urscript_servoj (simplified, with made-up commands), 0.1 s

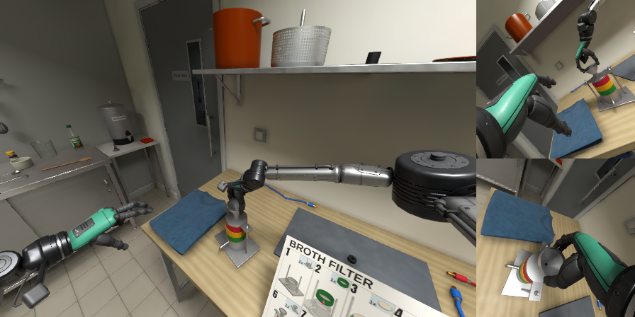R joints 93 34 -107 92 63 -47 53, 557 -61 239, -1 2 -100, 95 33 -1, 65, tips 15 6 124, 23 87 126, 6 85 126, -10 43 56, -22 42 50. L joints -6 21 22 114 88 -65 -57, 449 249 285, 48 -47 -74, -52 53 -67, 96, tips 15 12 123, 24 -105 124, 6 -106 125, -10 -40 66, -21 -39 60. Torso joints 444. Base. Camera 92 -11 683, 88 -11 -46, -12 -99 0
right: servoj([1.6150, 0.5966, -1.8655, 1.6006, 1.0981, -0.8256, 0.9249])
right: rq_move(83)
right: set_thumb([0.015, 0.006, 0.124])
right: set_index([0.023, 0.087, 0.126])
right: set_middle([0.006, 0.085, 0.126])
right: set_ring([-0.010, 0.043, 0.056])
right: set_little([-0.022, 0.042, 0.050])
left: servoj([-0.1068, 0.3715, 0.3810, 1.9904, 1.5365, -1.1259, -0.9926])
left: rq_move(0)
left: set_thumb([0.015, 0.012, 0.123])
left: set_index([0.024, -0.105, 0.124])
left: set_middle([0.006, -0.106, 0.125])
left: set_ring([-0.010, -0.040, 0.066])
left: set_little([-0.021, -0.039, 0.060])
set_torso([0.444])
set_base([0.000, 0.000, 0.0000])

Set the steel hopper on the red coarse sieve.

right: servoj([1.6177, 0.5989, -1.8645, 1.6064, 1.0984, -0.8291, 0.9262])
right: rq_move(78)
right: set_thumb([0.015, 0.005, 0.124])
right: set_index([0.023, 0.089, 0.126])
right: set_middle([0.006, 0.087, 0.126])
right: set_ring([-0.011, 0.042, 0.056])
right: set_little([-0.021, 0.042, 0.050])
left: servoj([-0.1077, 0.3712, 0.3817, 1.9911, 1.5371, -1.1261, -0.9931])
left: set_index([0.023, -0.106, 0.124])
set_base([0.000, 0.000, 0.0001])
